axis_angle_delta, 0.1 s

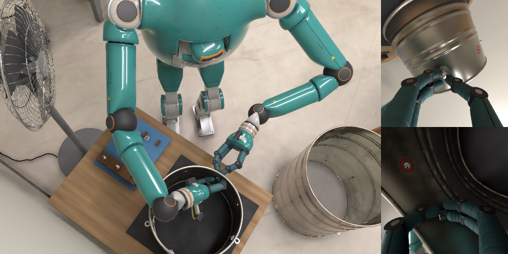R 559 -10 127, -33 74 -58, -21 -66 -72, 7, tips 0 -16 130, 12 6 130, -12 11 130. L 526 6 143, 74 -68 0, 59 64 50, 2, tips 0 9 146, 12 -11 147, -12 -9 146. Base. Camera 782 -178 1253, -35 9 -93, 15 99 4

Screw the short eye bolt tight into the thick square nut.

right position: -0.2 0.2 0.0; rotation: -0.33 -0.61 0.72 0.4; gripper: 0.8; thumb: 0.0 -0.1 0.1; index: 0.0 0.0 0.0; middle: 0.0 0.0 0.1
left position: 0.0 -0.2 0.0; rotation: 0.74 -0.67 0.00 26.1; gripper: 0.2; thumb: 0.0 0.2 0.0; index: 0.0 0.0 -0.1; middle: 0.0 0.4 0.1
base: 0.0 0.0 0.0
